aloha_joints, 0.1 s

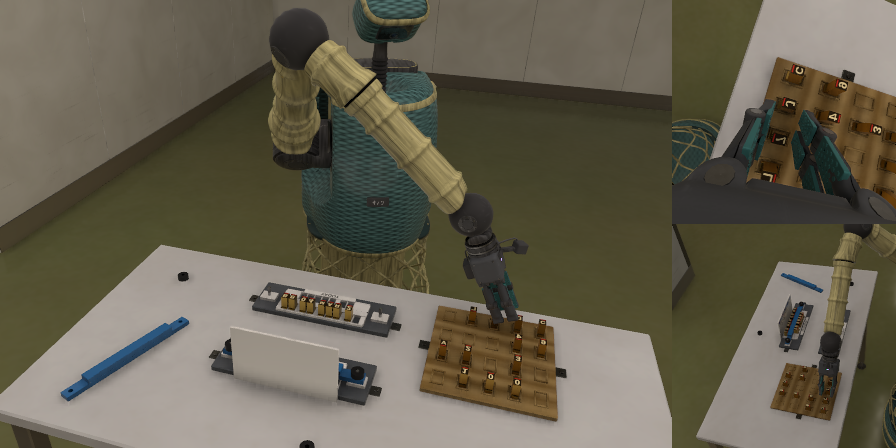R joints 137 1 47 109 138 22 -3, 626 230 940, 13 40 -91, 95 -31 0, 34. Torso joints 544. Base. Camera 1622 -180 1703, -87 4 -49, 3 100 2
[2.388, 0.017, 0.818, 1.909, 2.410, 0.392, -0.057, 0.30, 0.544, 0.000, 0.000, 0.000]

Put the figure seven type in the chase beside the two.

[2.387, 0.018, 0.818, 1.909, 2.409, 0.393, -0.057, 0.00, 0.544, 0.000, 0.000, 0.000]
